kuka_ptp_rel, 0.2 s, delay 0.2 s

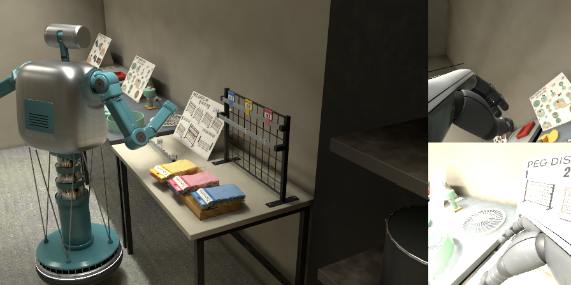R joints 1 29 18 114 68 -66 28, 461 -289 160, 14 78 -61, 97 -22 -6, 54, tips 15 -3 124, 15 89 125, 6 43 75. L joints -38 49 49 127 49 -11 16, 448 476 331, 82 0 -58, -58 1 -82, 13, tips 15 -33 124, 22 -61 126, 4 -61 125. Torso joints 293. Base. Camera -1660 -1629 1005, 84 40 -37, 43 -90 0

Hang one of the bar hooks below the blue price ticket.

R: PTP_REL {A1 2.41, A2 -0.05, A3 -1.10, A4 -7.01, A5 7.07, A6 -1.59, A7 -13.05}
R: GRIP(38.9)
R: SET_thumb({thumb_x 0.1, thumb_y 2.8, thumb_z 0.0})
R: SET_index({index_x 0.0, index_y -6.0, index_z -0.3})
L: PTP_REL {A1 -0.05, A2 0.01, A3 0.02, A4 -0.02, A5 0.03, A6 0.05, A7 -0.01}
L: GRIP(13.5)
